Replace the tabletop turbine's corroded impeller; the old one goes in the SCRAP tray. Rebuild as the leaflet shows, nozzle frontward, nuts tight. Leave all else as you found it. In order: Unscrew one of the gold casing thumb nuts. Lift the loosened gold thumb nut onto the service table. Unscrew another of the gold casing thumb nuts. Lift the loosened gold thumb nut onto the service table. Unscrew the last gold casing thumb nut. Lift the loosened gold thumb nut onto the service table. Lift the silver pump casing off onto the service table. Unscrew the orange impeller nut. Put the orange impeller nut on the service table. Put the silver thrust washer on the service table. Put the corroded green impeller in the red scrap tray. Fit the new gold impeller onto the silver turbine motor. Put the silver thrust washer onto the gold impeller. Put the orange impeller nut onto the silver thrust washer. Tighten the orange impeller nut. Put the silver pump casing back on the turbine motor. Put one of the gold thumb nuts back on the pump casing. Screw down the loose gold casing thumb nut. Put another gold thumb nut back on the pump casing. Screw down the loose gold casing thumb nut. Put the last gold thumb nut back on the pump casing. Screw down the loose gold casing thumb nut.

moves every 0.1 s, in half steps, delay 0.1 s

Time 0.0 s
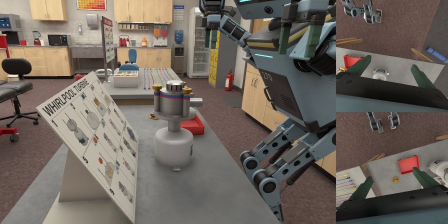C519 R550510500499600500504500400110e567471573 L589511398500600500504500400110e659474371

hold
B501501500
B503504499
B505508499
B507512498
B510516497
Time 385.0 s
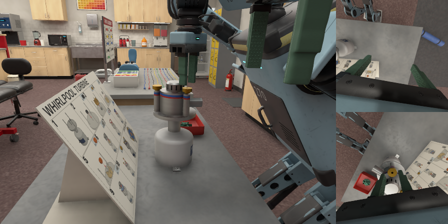C519 R516529396500600500449500414034e524474472 L533511313500600500496500400110e600474280

R500502500500388500500e484532501
R500502500500388500500
R500500500500392500500e492518497
R500500500500398500500e496510498
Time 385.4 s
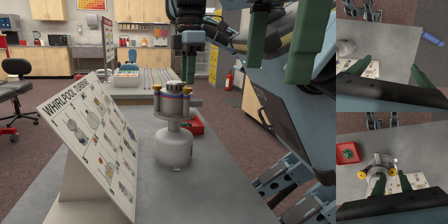C519 R516529396500600500530500405034e520481472 L533511313500600500496500400110e600474280

R500500500500396500500
R500500500500390500500e490524495
R500500500498390500500
R500500498498390500500e492522495
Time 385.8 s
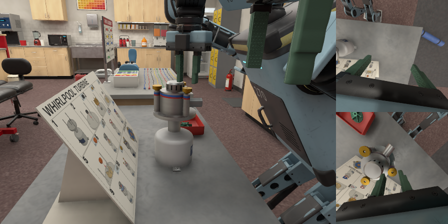C519 R516529396500600500590500456034e518485472 L533511313500600500496500400110e600474280

R500502500500388502500
R500500500500388502500
R500500500500388500500e494520496
R500500500500388500500
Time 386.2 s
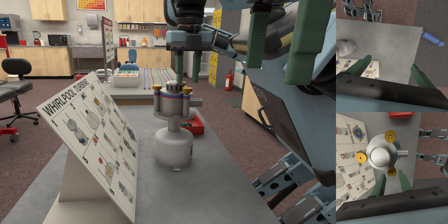C519 R516529396500600500593500538034e516491471 L533511313500600500496500400110e600474280

R500500500498390500500
R500500500498388500500e496516498
R500500500498388502500
R500500500500388502500
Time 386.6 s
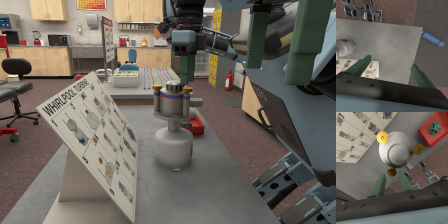C519 R516529396500600500533500594034e515495470 L533511313500600500496500400110e600474280

R500500500500388502500
R500500500500390500500e498510496
R500500500498392500500e500498500
R500500500498394500500e502488502
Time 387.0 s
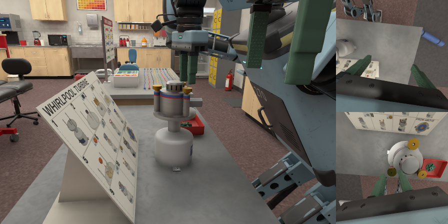C519 R516529396500600500452500588034e515499468 L533511313500600500496500400110e600474280

R500500500498392500500
R500502500498392502500e498508498
R500516498500422502500e498508500
R498534500500466500500e499498508
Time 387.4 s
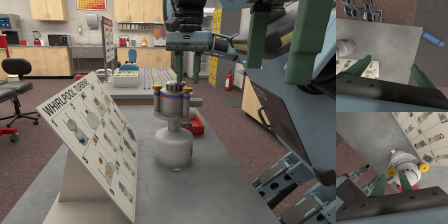C519 R516530396500600500404500527034e515499469 L533511313500600500496500400110e600474280

R500534500e499498510
Re500500506
hold
hold
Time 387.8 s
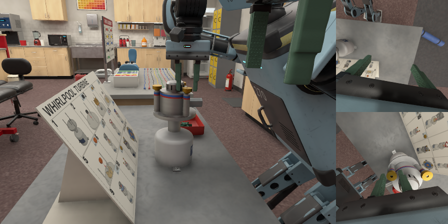C519 R516535396500600500402500520034e514498470 L533511313500600500496500400110e600474280

R500500500500504500482
R500500500500514500500
R500500500500548500500
R498500500502584500500e504484506
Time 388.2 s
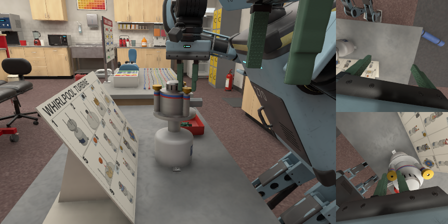C519 R516535395500600500404500529025e515498470 L533511313500600500496500400110e600474280

R498500500502602500500
R498500500502604500500
R500500500500604500500e504482504
R500500500500604500500
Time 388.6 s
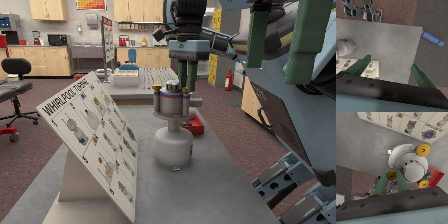C519 R516535396500600500450500587025e515495471 L533511313500600500496500400110e600474280

R500500500500602500500e506478504
R500500500502602500500
R500500500502604498500
R500500500502604498500e508476503
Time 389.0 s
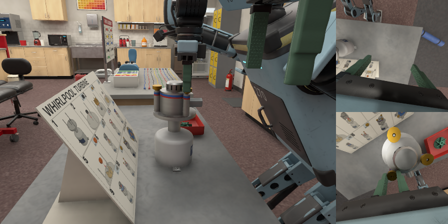C519 R516535396500600500525500597025e516491472 L533511313500600500496500400110e600474280

R500500500502604500500
R500500500502604500500
R500500500502604500500e510474501
R500500500502602498500
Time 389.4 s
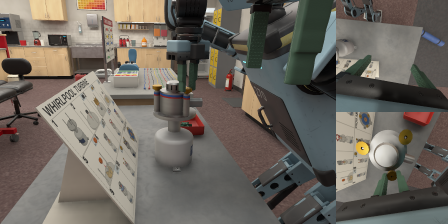C519 R516535396500600500587500550025e518486472 L533511313500600500496500400110e600474280

R500500500500602498500e512470499
R500500500500602500500
R500500500500604500500
R500500500502604498500e514472495
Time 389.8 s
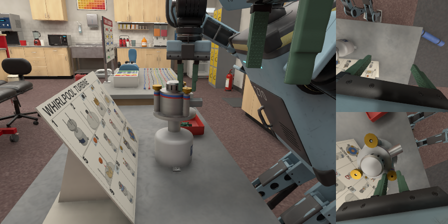C519 R516535396500600500597500474025e520480472 L533511313500600500496500400110e600474280

R500500500502602498500
R500500500500604500500
R500500500500604500500e518468495
R500500500500604500500
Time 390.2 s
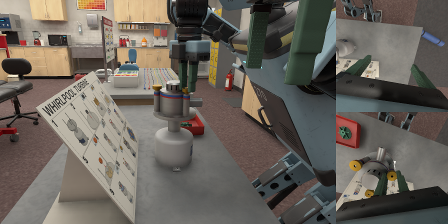C519 R516535396500600500550500413025e523474472 L533511313500600500496500400110e600474280

R498502500500602500500e523468491
R498500500502602500500
R500500500502602500500e508488495
R500500500500600500500e500498500
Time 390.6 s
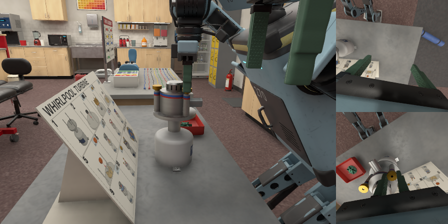C519 R516535396500600500475500403025e528467470 L533511313500600500496500400110e600474280

R500500500500598498500e500500500
R500502500500598498500
R500502500500600500500
R500502500502600500500e527468486
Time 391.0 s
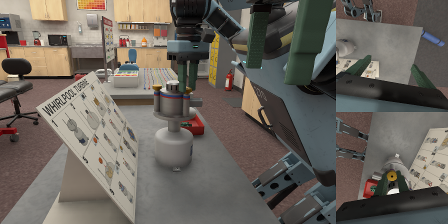C519 R516535396500600499415500447025e529466470 L533511313500600500496500400110e600474280

R500502500502568500500
R500502500500526500500
hold
hold
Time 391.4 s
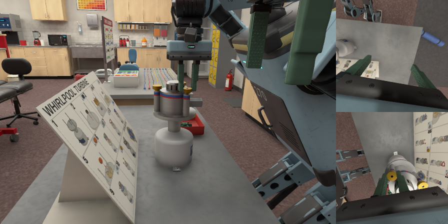C519 R516535396500600500401500484025e533461468 L533511313500600500496500400110e600474280

R502492500500452500510e467540516
R500482500500404500500e448564523
R496474502500388500500
R498474502500388500500
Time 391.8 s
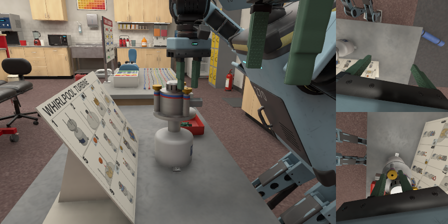C519 R516533396500600500418500443035e527468471 L533511313500600500496500400110e600474280

R502484500500388500500e482530505
R500494500500388500500e484528501
R500500500500388500500
R500500500498388500500e484532499
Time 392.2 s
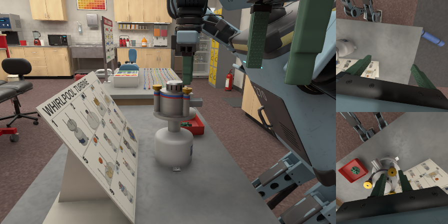C519 R516529396500600500489500401035e523475472 L533511313500600500496500400110e600474280

R500500500498388500500
R500500500500390500500e490522497
R500502498500394502500e494512494
R500500498500396502500
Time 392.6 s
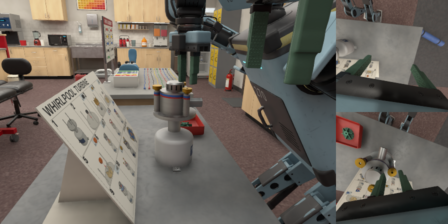C519 R516530396500600500567500426035e520482472 L533511313500600500496500400110e600474280

R500500500500394500500e492520497
R500500500500390500500
R500500500500390500500
R500500500498390500500e492522497
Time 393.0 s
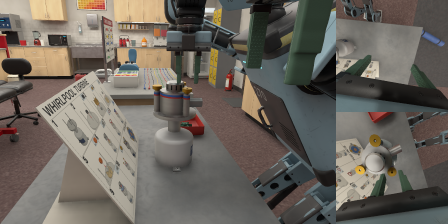C519 R516530396500600500600500498035e518486471 L533511313500600500496500400110e600474280

R500500500498388500500
R500500502500388502500
R500502500500388502500e495520492
R500500498500390500500
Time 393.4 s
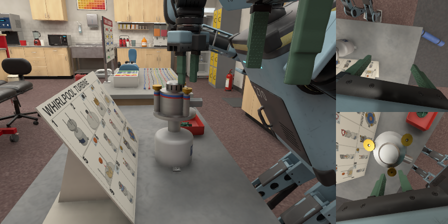C519 R516530396500600500568500573035e516492470 L533511313500600500496500400110e600474280

R500500500500388500500
R500500500498388500500e496516496
R500500500498388500500
R500500500498390500500
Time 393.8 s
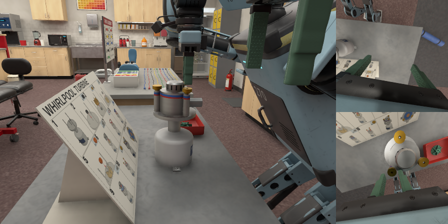C519 R516529396500600500490500600035e515496469 L533511313500600500496500400110e600474280

R500502500500392502500e498512496
R498500500500392502500e500502502
R500500500498392500500e502488504
R500500500498394500500
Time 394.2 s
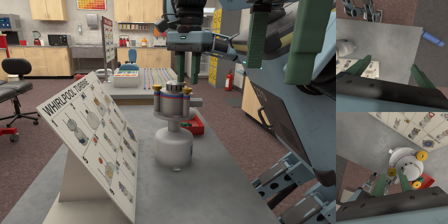C519 R516530396500600500420500560035e515498468 L533511313500600500496500400110e600474280

R500514500500422500500e500500504
R500534500500464500500e498508506
R500532500e497508508
R500516500e498508500
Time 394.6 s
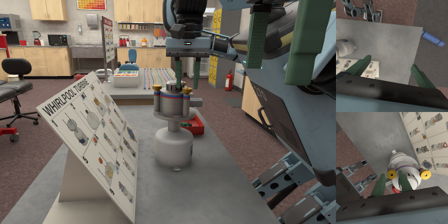C519 R516534396500600500402500518035e515498469 L533511313500600500496500400110e600474280

Re500500502
hold
R500500500500500500481
R500500500500502500500
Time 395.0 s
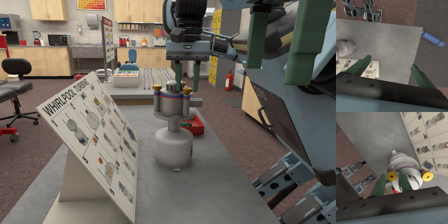C519 R516535396500600500402500519032e514499470 L533511313500600500496500400110e600474280

R498500500500506500500
R498500500500534500500
R498500500500572500500e506472506
R498500500502598500500e509458511
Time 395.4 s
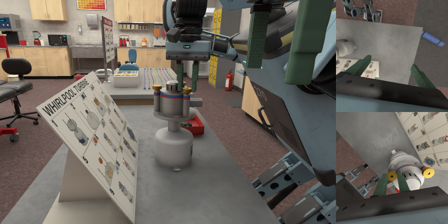C519 R516535396500600500407500536026e514499470 L533511313500600500496500400110e600474280

R498500500502604500500
R498500500502604500500e508472505
R500500500502604500500
R500500500502606500500
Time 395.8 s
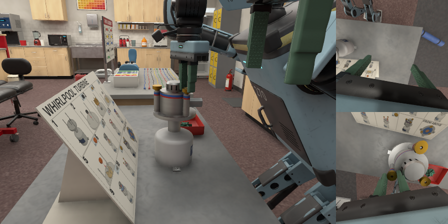C519 R516535396500600500459500591026e516492471 L533511313500600500496500400110e600474280

R500500500502604500500e508476503
R500500500502604500500
R500500500502602500500
R500500500502602498500
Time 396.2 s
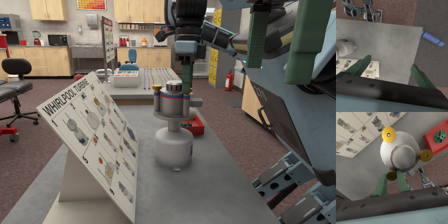C519 R516535396500600499536501593026e518487472 L533511313500600500496500400110e600474280

R500500500502604498500
R500500500502606498500e510476499
R500500500502604498500
R500500500502604498500e512474497
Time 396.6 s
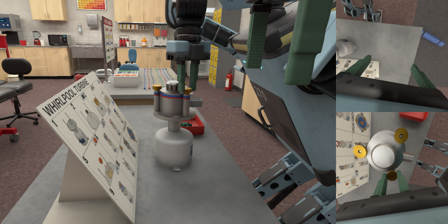C519 R516535396499600499591501540026e519483472 L533511313500600500496500400110e600474280

R500500500502604498500
R500500500500604498500e516468497
R500500500500604498500
R500500500500604498500
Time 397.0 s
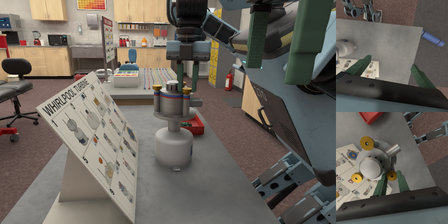C519 R516535396500600500593500464026e522476472 L533511313500600500496500400110e600474280

R500500500500604498500e518470495
R500500500500604498500
R500500500500604500500e523468491
R498500500500602500500
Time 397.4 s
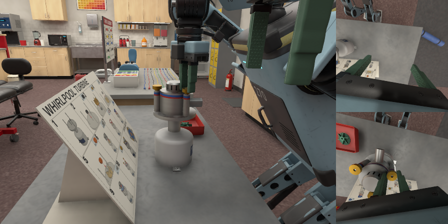C519 R516535396500600500540500409026e526470471 L533511313500600500496500400110e600474280

R500500500500600498500e504494498
R500500500500598500500e498502500
R500500500500600500500e496504500
R500500500502600500500
